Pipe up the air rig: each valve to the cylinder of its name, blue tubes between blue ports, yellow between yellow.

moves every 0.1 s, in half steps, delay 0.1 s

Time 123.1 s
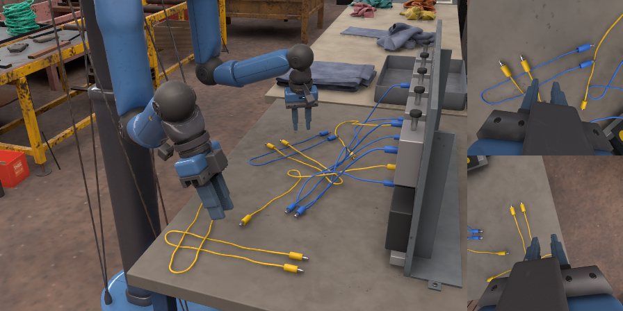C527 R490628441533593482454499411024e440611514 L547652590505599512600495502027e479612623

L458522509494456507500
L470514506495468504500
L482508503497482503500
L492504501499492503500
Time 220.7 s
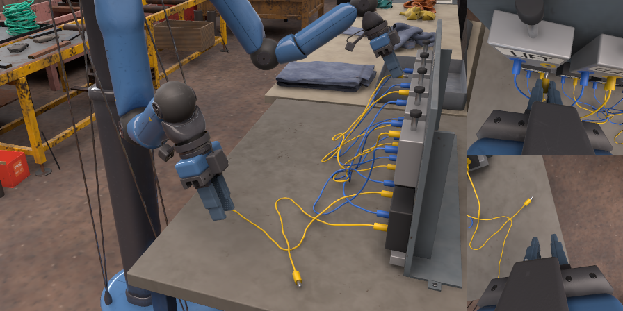C527 R491628441534593483454500411024e440611514 L620612590546587481462500407013e524598614

L513498495501500502500
L511500495
L511500495
L511498495
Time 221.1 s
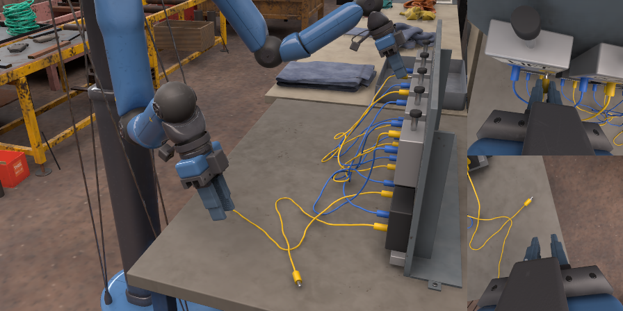C527 R491628441534593483454500411024e440611514 L622612588545587482462500407013e526597614

L513498495
L515498494
L520498492
L524498490
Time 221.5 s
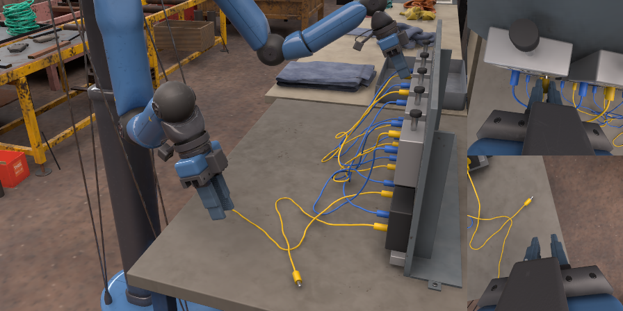C527 R490628441534593483454500411024e440611514 L625612588544588482462500407013e529595613

L528498489
L528498489
L526498489
hold
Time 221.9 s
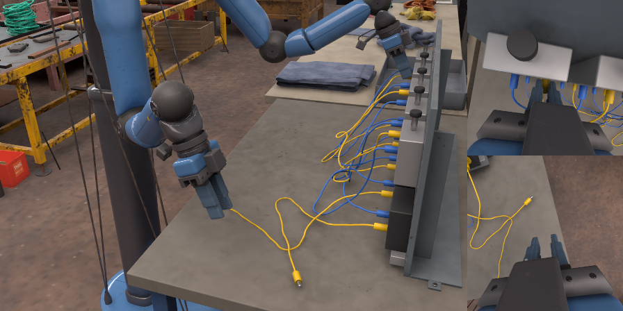C527 R490628441534592483454500411024e440611514 L626612587543589483462500407013e530593612

L517498493
L509498496
L502498499
L497498499
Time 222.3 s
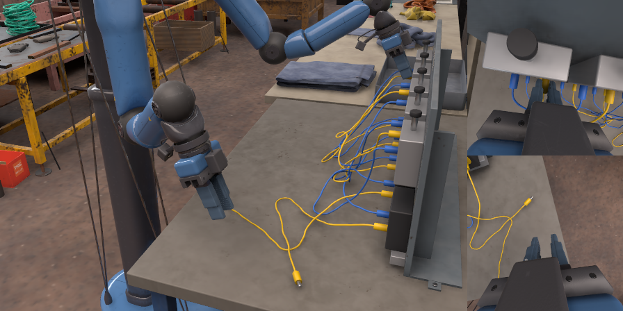C527 R491628441534593483454500411024e440611514 L626612587544588482462500407013e529594613

L497498499
hold
hold
L497496499499500498511
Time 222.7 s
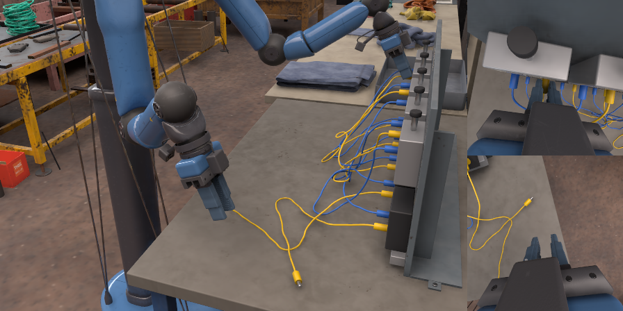C527 R491628441534593483454500411024e440611514 L626612587545588482462500407013e529595613

hold
hold
hold
R500500500500502500500
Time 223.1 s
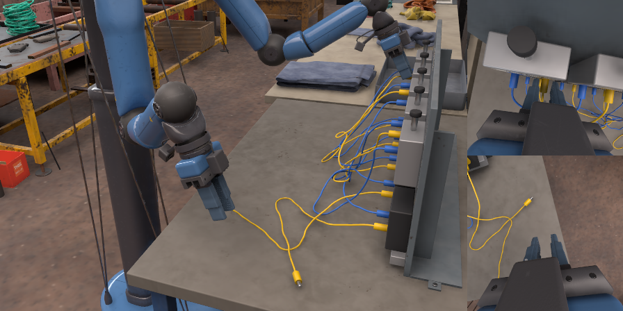C527 R491628441534593483454500411024e440611514 L625611587545587482463500407024e528595613

R509506501500506500500 L493496505
R518514501499512498500 L484494509
R530524500498526496500 L470492517501500502500
R546532501497536497500 L458490528
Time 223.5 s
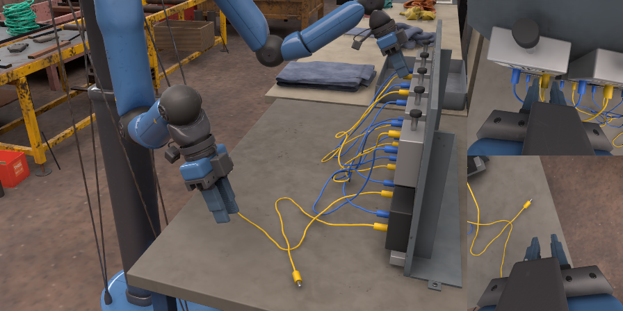C527 R495631441533592479444500417024e440612516 L621610589545587482463500407024e526597614

R553540502496542495500 L447498545501498502500
R557546502495548493500 L439510562502498504500
R559546502493548494500 L437520573502498506500
R561546501494548496500 L437528578500498506500
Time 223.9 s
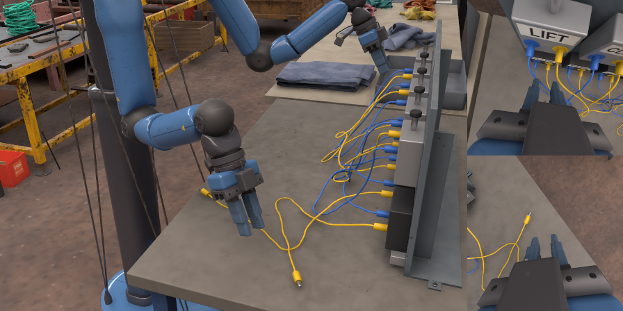C527 R506640441527590467422500438024e440612518 L610611600544588483463500407024e519601618

R559546502494548496500 L438532580500496506500
R557546502494548496500 L438532580502496506500
R553542502495546498500 L438530580502496506500
R546536503495540498500 L438530580502496506500
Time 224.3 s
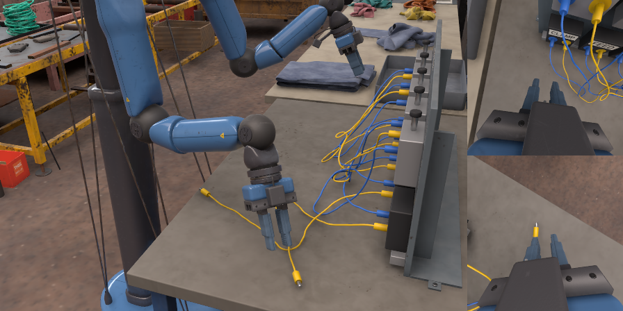C527 R520652441512588454403499474024e449611515 L594619620540590485466500406024e503608625

R533526502495528498500 L436530580502496506500
R520516501497518499500 L437530578502496506500
R507508501 L442528574
L449524564502498504500
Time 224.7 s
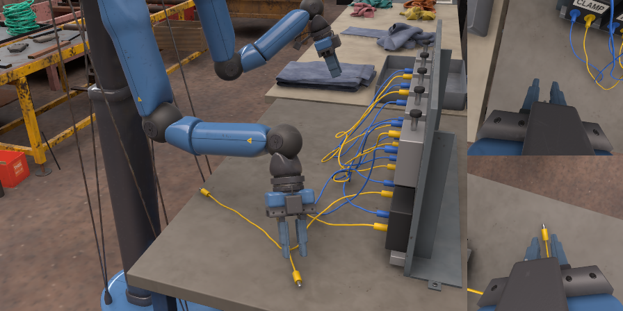C527 R526656441505587450401500489024e454609513 L582625635538592487469500405024e494610628

L463516546502498504500
R500498500 L477510529503498503500
L490506513
hold
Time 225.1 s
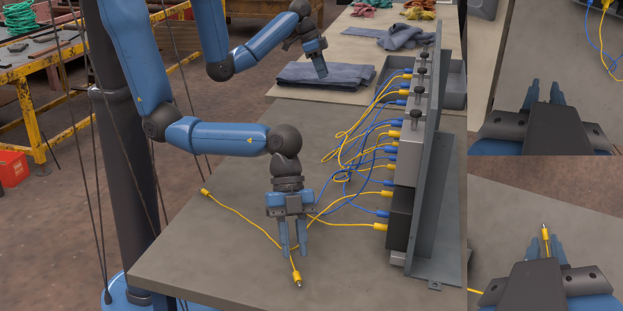C527 R526656442505587450401500489024e454609513 L575628645536593489470500405024e487611628

hold
R500500500 L500498500
hold
hold
R499506498500502500500
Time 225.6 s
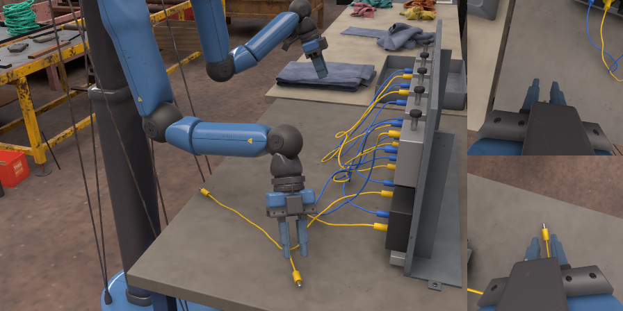C527 R526656442505587450401500489024e455609513 L575628645536593489470500405024e487611628

R500516496
R501528491502502499500
R502536488
R502534488502502499500
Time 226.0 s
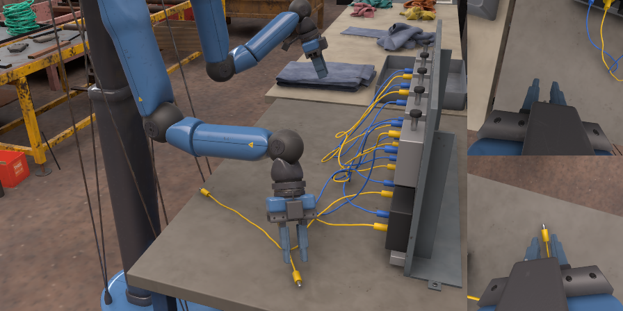C527 R526660441505587451400500490024e455609512 L575628645536593489470500405024e487611628

R501526491
R500516496
R499510498
hold
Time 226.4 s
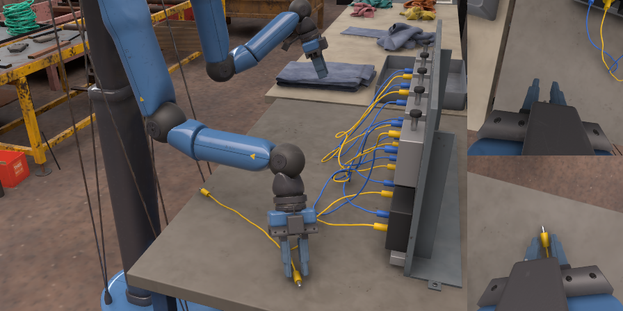C527 R526666439505587452400500491024e457609511 L575628644536593489470500405024e487611628

R500500500
R500500500500500500476
hold
hold
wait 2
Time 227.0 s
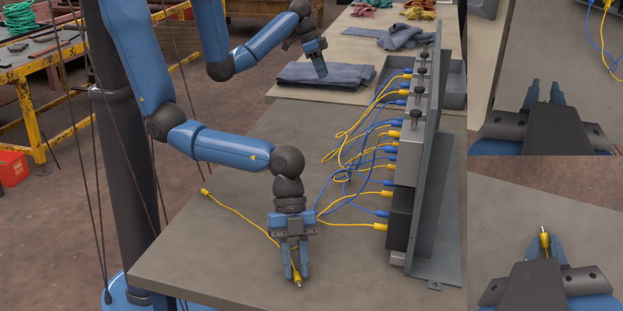C527 R526667438504587452400500491014e457608510 L575628645536593489470500405024e487611628

hold
R500498500
R501492502
R498482505
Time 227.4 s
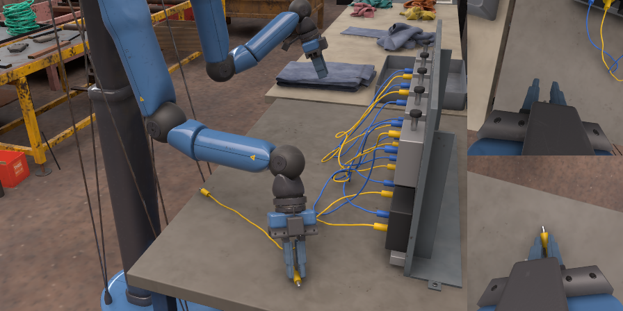C527 R526666439504587452400500491013e457608510 L575628645536593489470500405024e487611628

R491466510500498500500
R485448515500494500500
R469432519501488502500
R458426524501482502500
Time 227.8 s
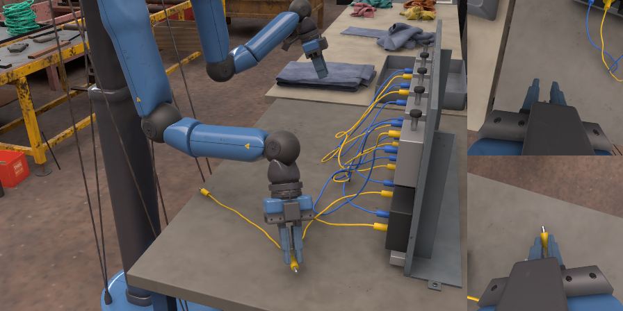C527 R524657441506587452401500488013e454609512 L575628644536593489470500405024e487611628

R466428533500480500500
R481434543498478501500
R506444558498476501500
R531454571500476500500
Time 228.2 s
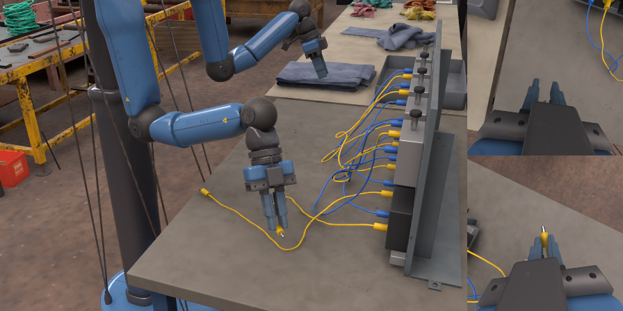C527 R518641450514587453404500472013e445611518 L575628645536593489470500405024e487611628

R549460577501476502500
R559464580501476502500
R561464581500476500500
R560464583502476499500
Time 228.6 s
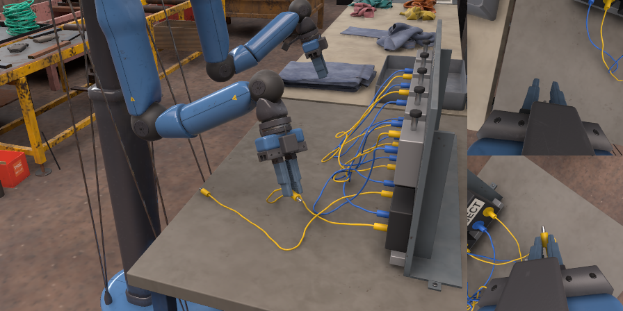C527 R529633467522587456411499454013e446611520 L575628645536593489470500405024e487611628

R558464584502476499500
R560464583500476500500
R560464583500476500500
R560466583502476499500
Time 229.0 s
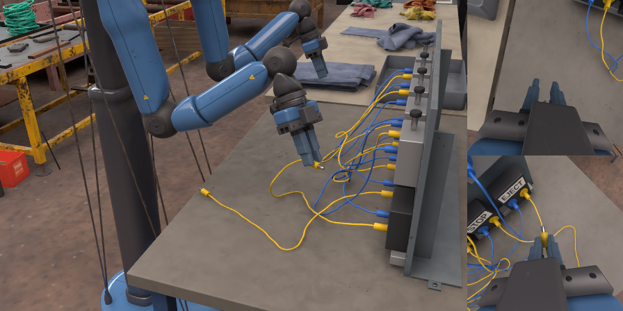C527 R543624488530587461422499437013e456610521 L575628645536593489470500405024e487611628

R560466583502476499500
R560464583500476500500
R564464582500474500500
R567466579502474499500
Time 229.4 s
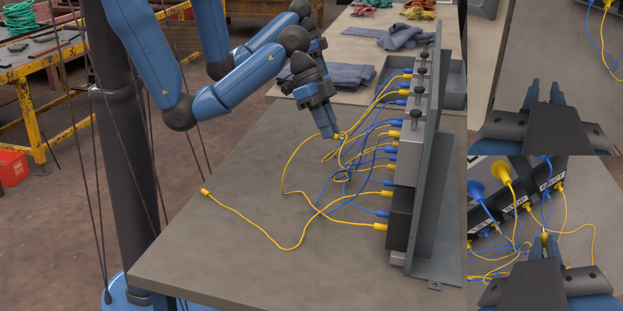C527 R556617505536587467434499425013e464607524 L575628645536593489470500405024e487611628

R572468574501472497500
R575470571499472498500
R574478565499474498500
R574486554501476497500
